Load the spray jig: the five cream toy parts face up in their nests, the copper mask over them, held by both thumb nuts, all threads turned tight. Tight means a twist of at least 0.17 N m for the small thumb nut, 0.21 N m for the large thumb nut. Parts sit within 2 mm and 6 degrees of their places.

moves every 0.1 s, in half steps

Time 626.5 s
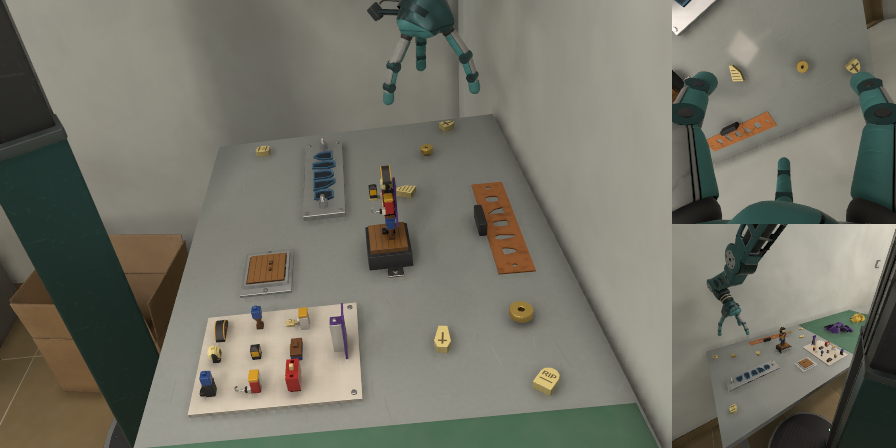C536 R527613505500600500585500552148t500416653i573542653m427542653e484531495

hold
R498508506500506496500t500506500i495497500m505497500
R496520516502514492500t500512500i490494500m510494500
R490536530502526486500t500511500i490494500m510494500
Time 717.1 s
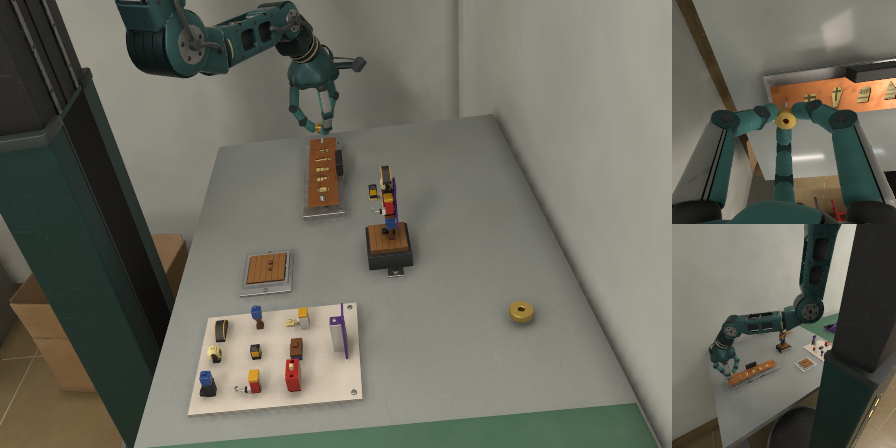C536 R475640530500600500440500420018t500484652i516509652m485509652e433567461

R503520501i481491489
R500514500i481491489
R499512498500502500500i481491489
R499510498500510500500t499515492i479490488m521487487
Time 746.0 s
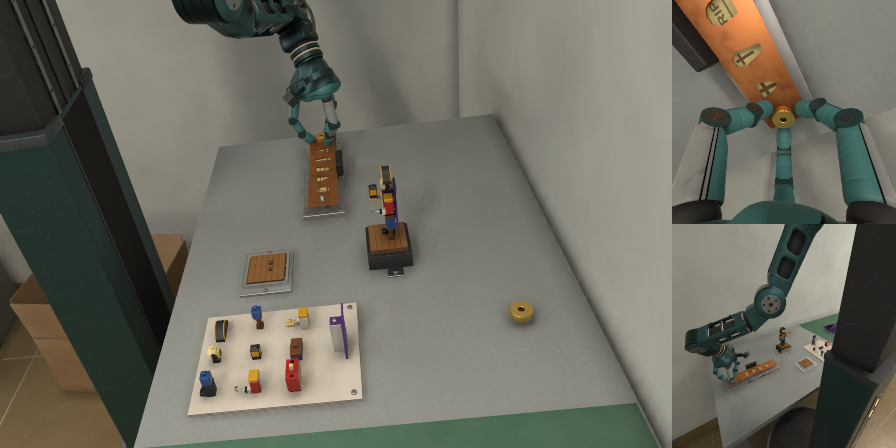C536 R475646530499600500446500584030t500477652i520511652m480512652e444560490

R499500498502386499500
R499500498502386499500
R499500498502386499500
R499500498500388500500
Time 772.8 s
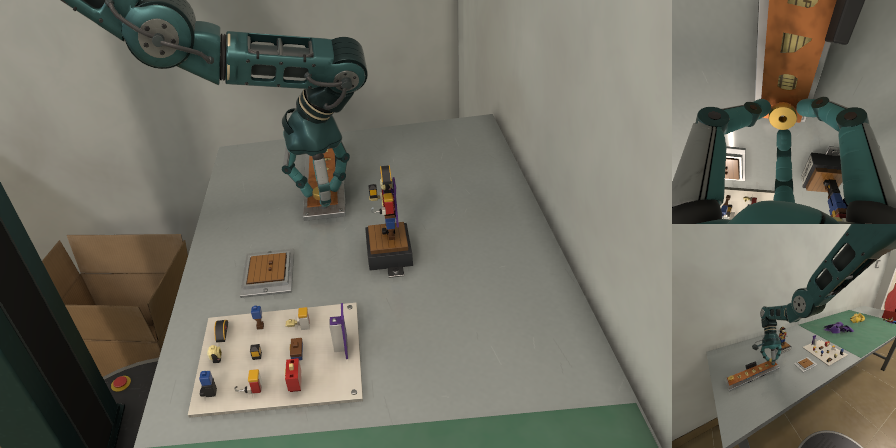C536 R476645476501600501597500477035t500474653i522513652m477513652e433561462

R499500503498384501500
R501500502500384500500
R500500500500384500500
R497500499500384500500
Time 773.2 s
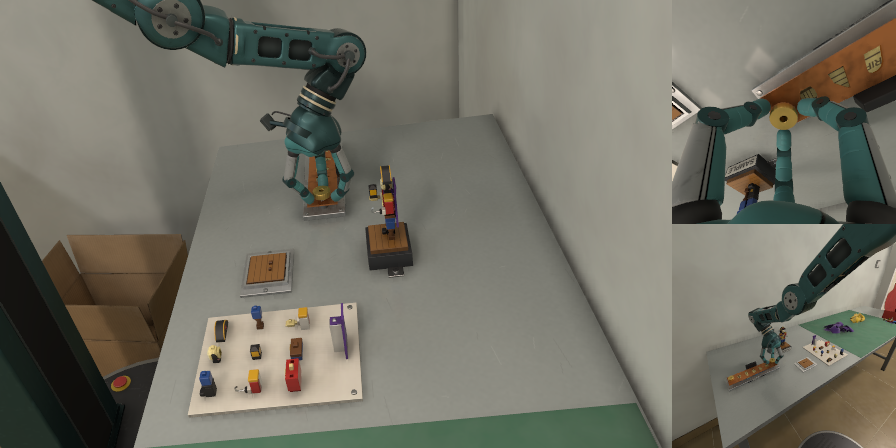C536 R476645476500600501582500558036t500474653i523513653m477513652e433560469

R498500501499384498500
R498500501499386498500
R498500501497386499500
R499500498497384499500
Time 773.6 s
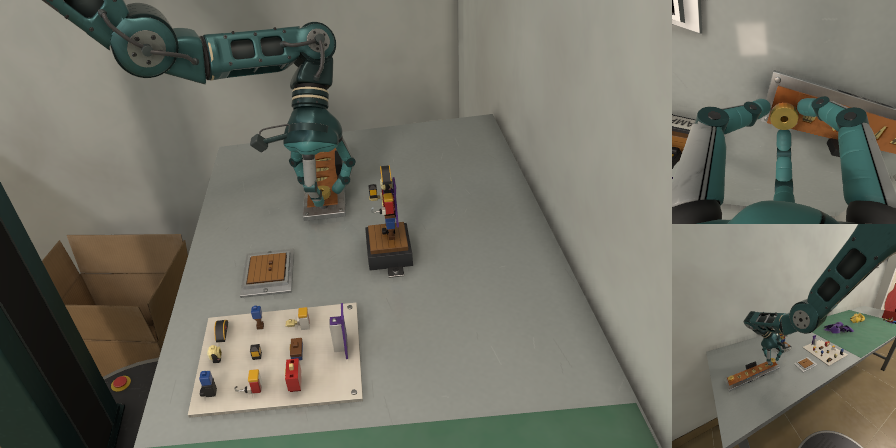C536 R476644476500600501521499598036t500474653i523513653m477513652e419569470

R499500498500384500500
R497500499500384500500
R497502499500384500500
R497502499500386500500
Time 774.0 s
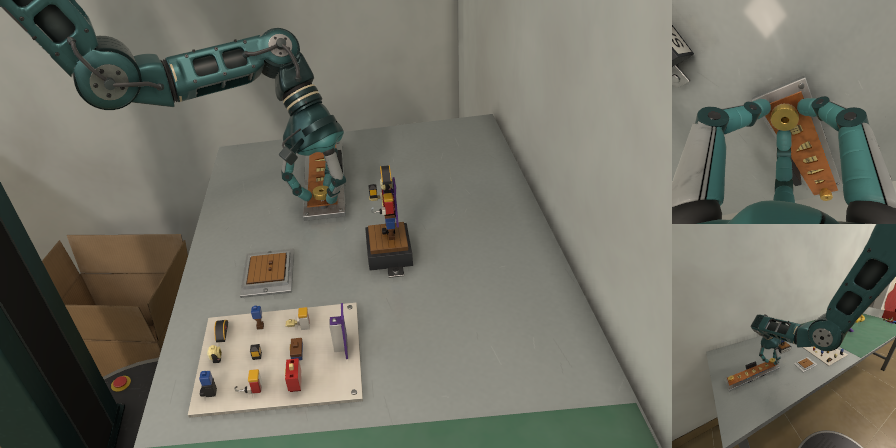C536 R476645476499600500431500573036t500474653i523513653m477513652e404577464

R500500500502390499500
R500500500501400497500
R501500497501416497500
R501500497501444497500
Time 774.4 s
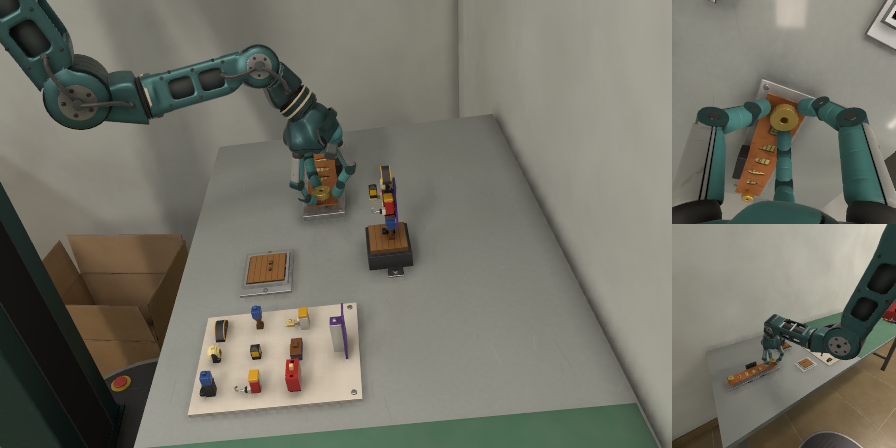C536 R475645476500600500400500509036t500474653i523513653m477513652e395580459

hold
R500500500500494500500
hold
hold
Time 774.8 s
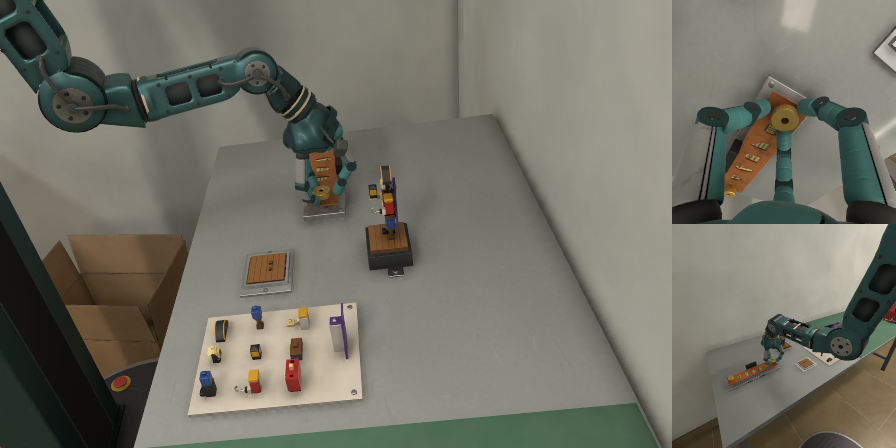C536 R476644476501600500400501497036t500474653i523513653m477513652e394581458

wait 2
Rt500504500i496498500m502499501
R497502499500502500500t500505500i495497500m503498501
R497502499500504500500t500505500i495497500
R500500500500504500500t500505500i494497500m505497500
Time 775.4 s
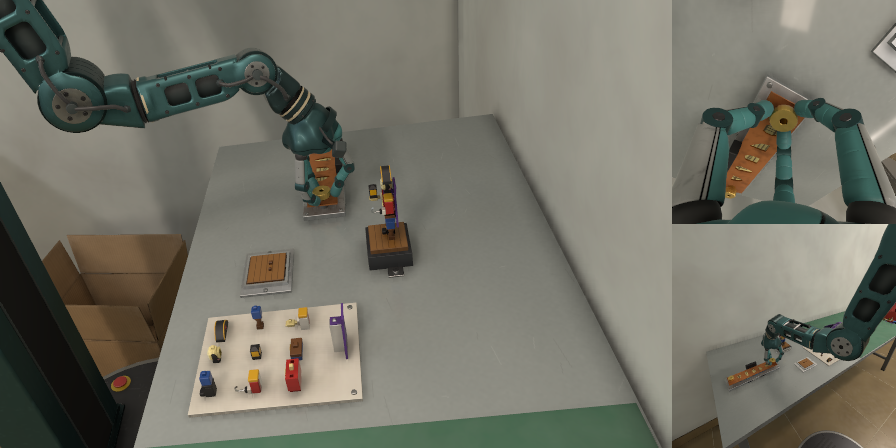C536 R475645476501600500400501499029t500478653i519511653m479512653e394581458

R500500500500508500500t500501499i498499499m502499499
R500500500500514500500t500507497i490494495m510494495
R500500500500528500500t500513493i483490489m518490490
R501500502500544500500t500518491i478487486m523487487
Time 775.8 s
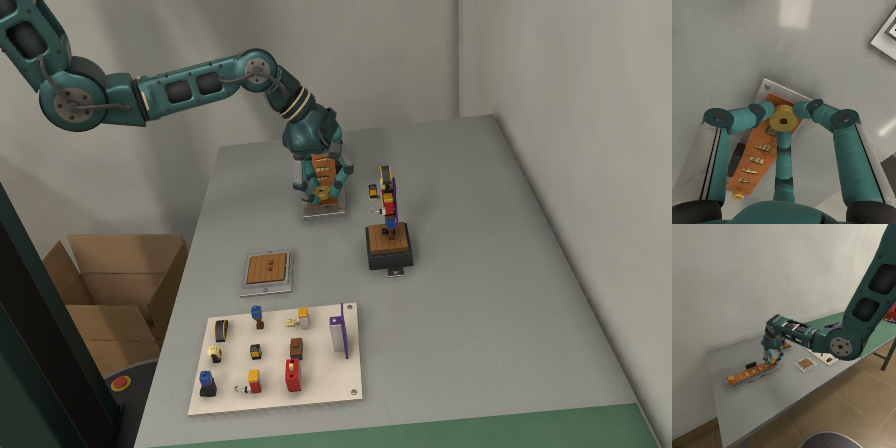C536 R475645476500600500401500511026t500479652i517510652m480511652e395581458

R500500500499572503500i479488487
R500498500501598502500t500515493i482490490m518489490
R501498502500612500500t500513495i485491492m516491492
R503498501498614501500t500515493i482490490m518489490
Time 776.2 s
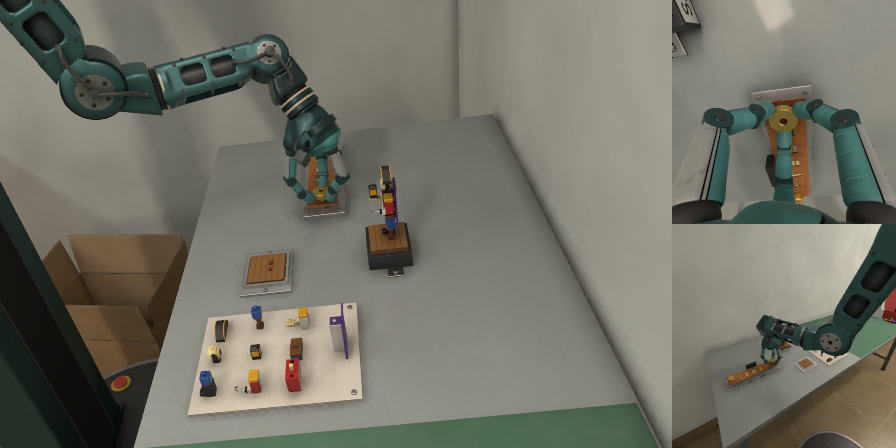C536 R475645476500600500427500569025t500479652i517510652m481511652e402578463

R503498501498614501500t500516493i480488489m520488489
R502498499500614500500t500517492i479488488m521487488
R502498499500612500500
R502498499501612502500
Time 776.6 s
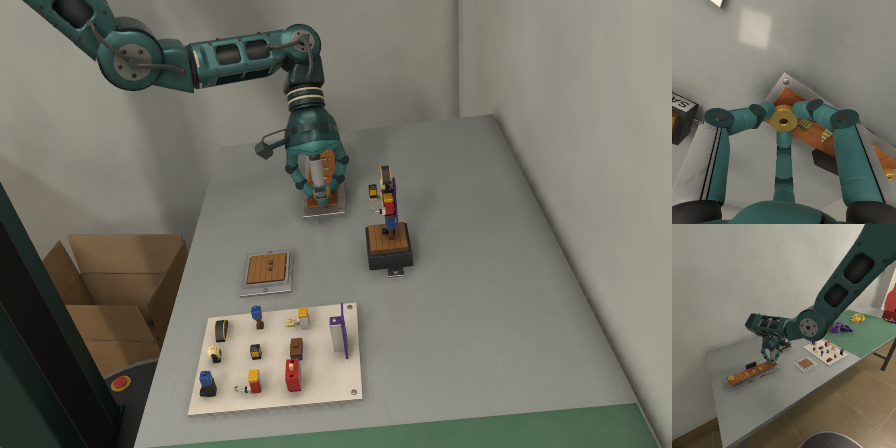C536 R475645476500600500502500600025t500480652i517510652m481511652e416571469

R502498499501614502500
R502498499500614500500
R502498499500614500500
R503498496503614501500
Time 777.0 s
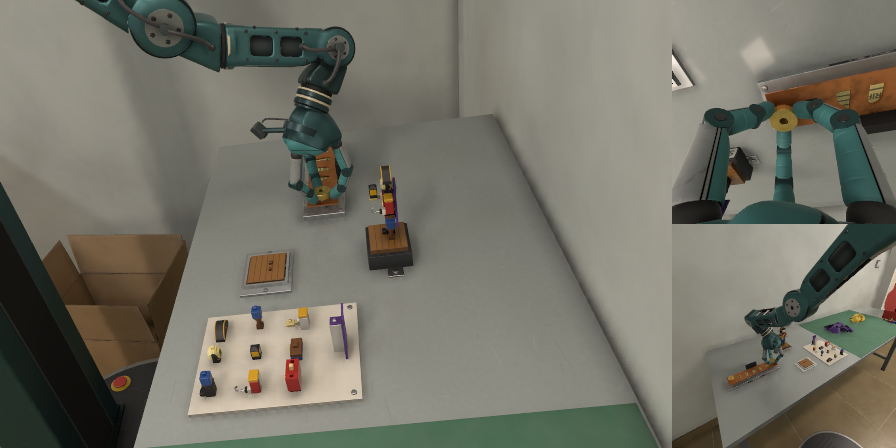C536 R475645477500600499567501574025t500480652i517510652m481511652e431561470

R503498496503614501500
R501498497503614501500
R501498497502616499500
R501498497502616499500
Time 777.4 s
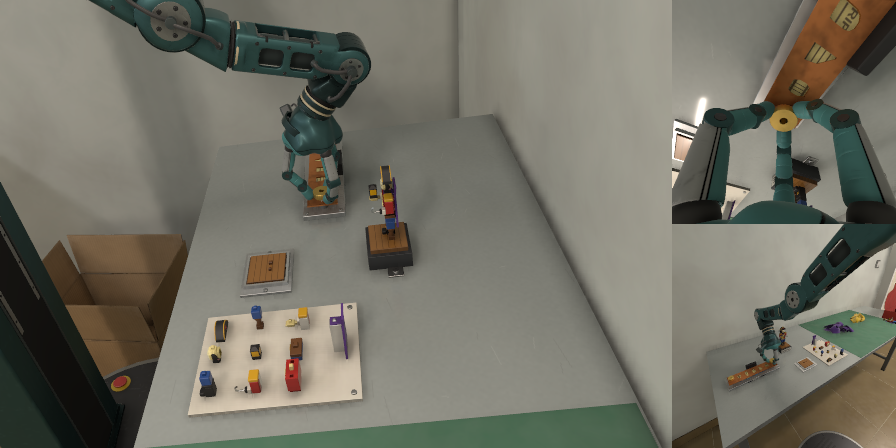C536 R475645477500600499600500500025t500480652i517510652m481511652e434559464

R501498497502614499500
R501500497504614498500
R501498497504616498500
R501498497502616499500
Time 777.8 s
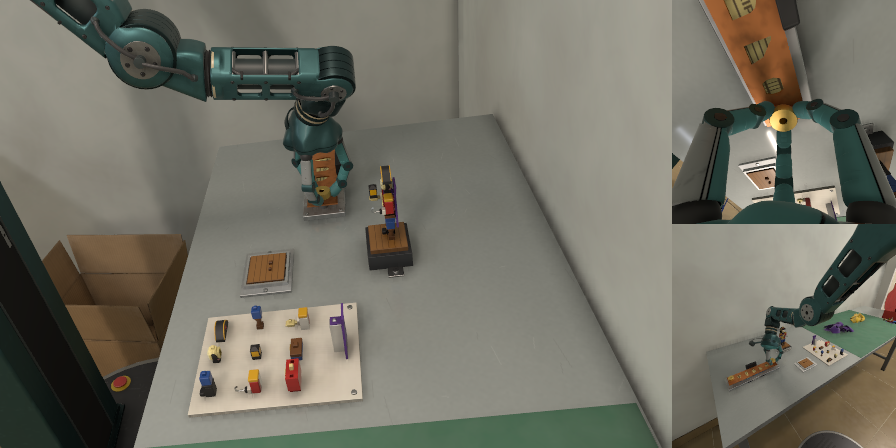C536 R475645476500600499560500420025t500479652i517510652m481511652e423569457

R501498497502616499500
R499498498501616497500
R499498498501616497500
R499498498501614497500
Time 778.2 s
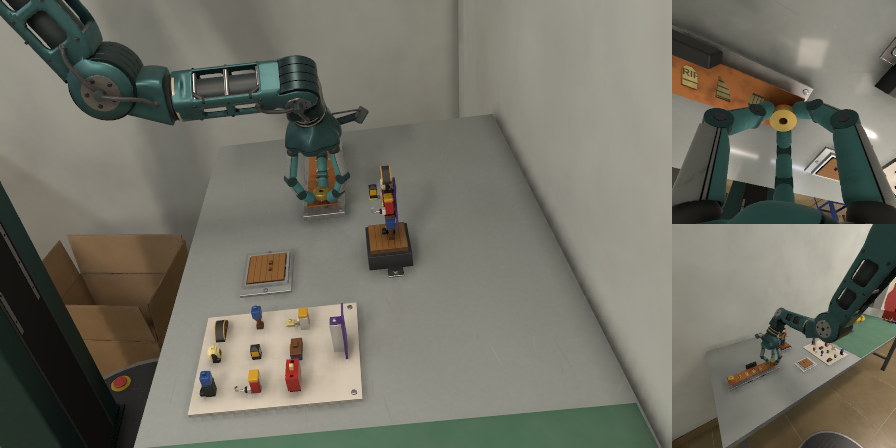C536 R475645476499600499481499402025t500479652i517510652m481511652e407577455

R499498498501612497500i480487488m520488489
R499498498501608497500i480487488m520487489
R500498500500596496500i480487488m520487489
R500498500500578496500i480487488
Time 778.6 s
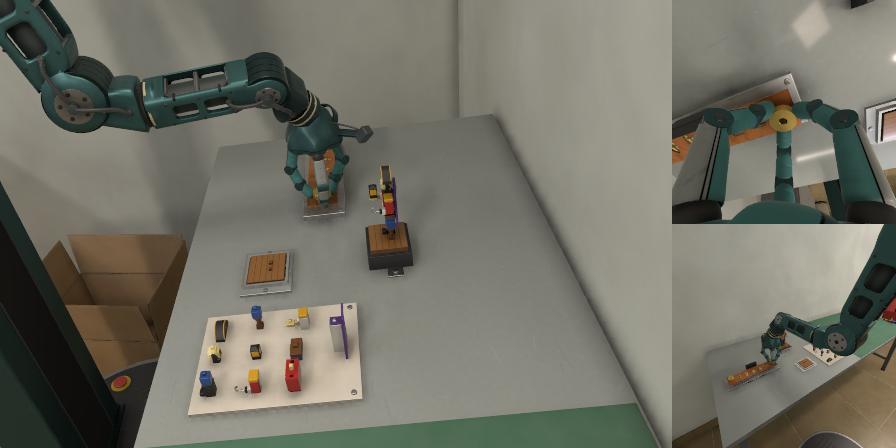C536 R475645476499600500422499437025t500479652i517510652m481511652e397580456

R500498500501548497500i480487487m520487488
Ri480487487m520487488
Rt500513494i486490491m515490492
Ri487490493m514490493
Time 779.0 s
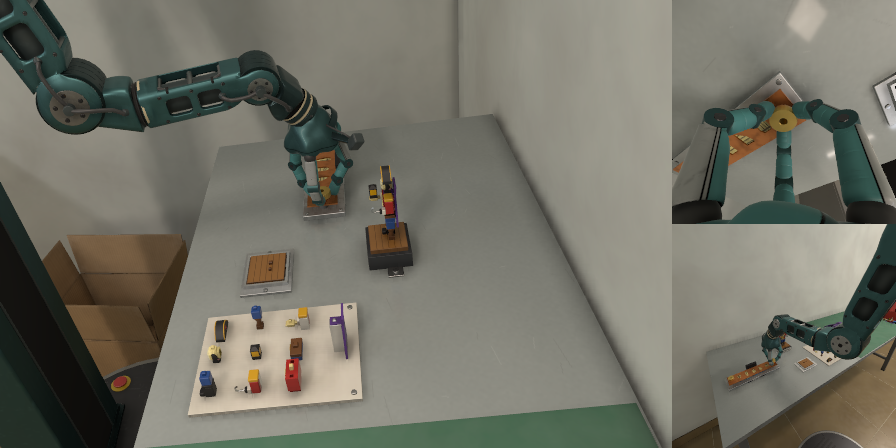C536 R475645476500600500408500462025t500479652i517510652m481511652e395581456

Ri486490492m514490492
Ri486490492m514490492
R502498499500496500500t500507497i492494496m508494496
R500498500500484500500t500501500i499499500m501499500
R500498500500462500500t500499500i501500500m499500500
R500500500500432500500t500499500i501501500m499501500
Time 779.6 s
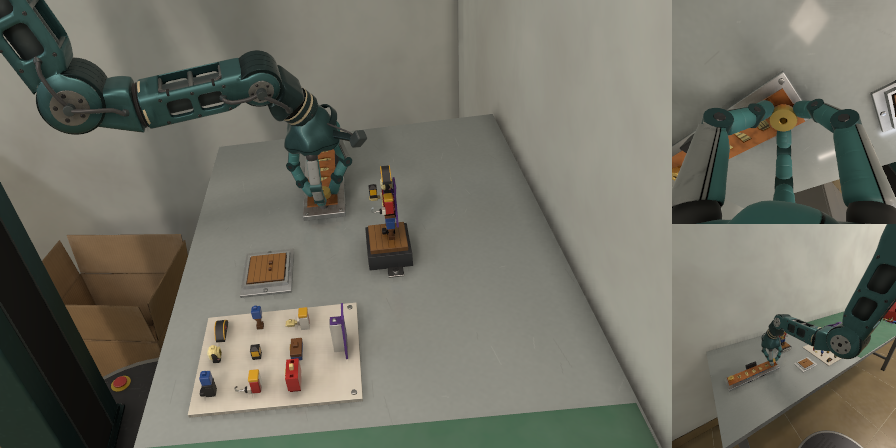C536 R475645476500600500414500450028t500478653i518511653m480512653e395581456

R500500500500408500500t500498499i501501499m498501499
R500500500500394500500t500498500i502501500m498501500
R502500499500388500500t500497499i502501499m498501500
R502500499502384499500
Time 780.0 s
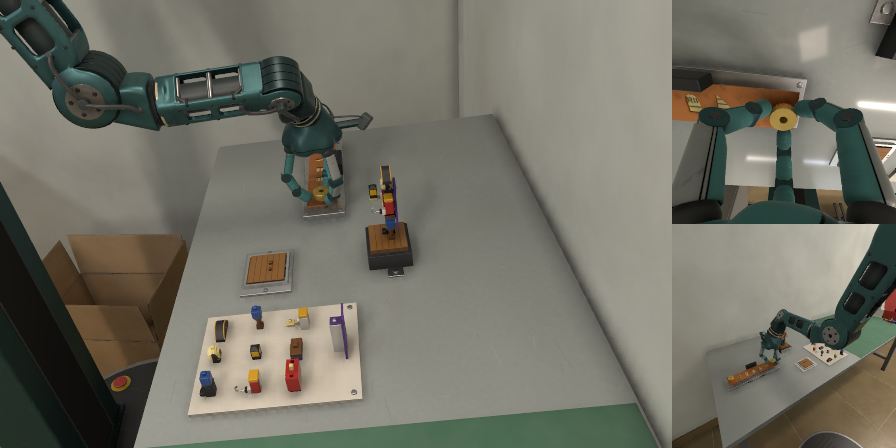C536 R475645476500600499470499405033t500475652i520512653m478513652e405578455

R502500499502384499500t500499500i502501500
R502500499500384500500i502501500
R502498499498386501500
R501498502498386501500
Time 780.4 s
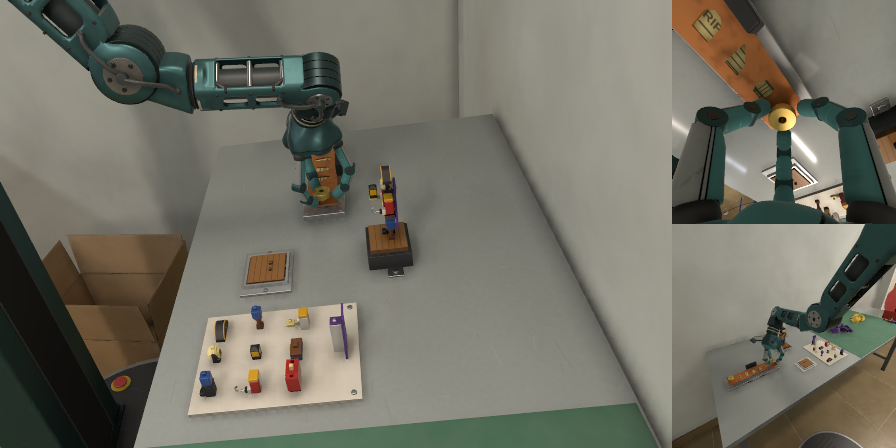C536 R476645476501600500552499415035t500474652i522513652m478513652e421570456

R499500503500384500500
R501500502501384502500
R501498502499386503500
R498498501500386500500
